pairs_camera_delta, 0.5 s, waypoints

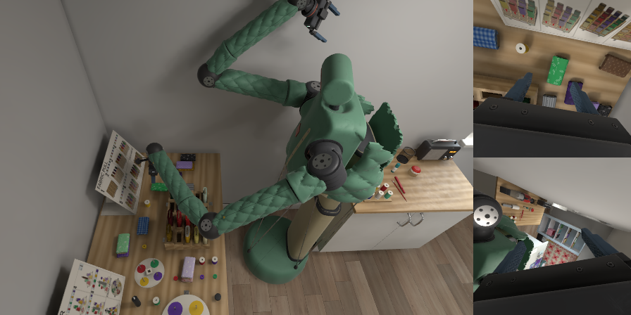R 406 -569 1197, 78 27 57, 42 -89 -16, 110. L -466 102 1568, -21 65 73, -3 -75 66, 76. Base. Camera 1462, 10 -64 -76

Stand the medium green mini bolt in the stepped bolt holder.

R: position x=+0 y=-1 z=+1 | L: position x=-33 y=+32 z=+73 rotation rx=+1.1 ry=+22.3 rz=-17.1 | base forward=+0 left=+0 turn_left=+0.0
